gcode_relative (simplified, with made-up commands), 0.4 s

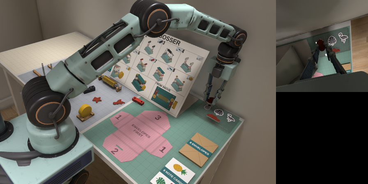R 627 -234 72, -1 0 -100, 0 -100 0, 26. Base. Camera -168 -470 641, 62 50 -60, 67 -74 8

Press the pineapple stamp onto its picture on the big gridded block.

G91 G1 X-0.8 Y0.6 Z-15.0 A0.0 B0.0 C0.0 S0.8
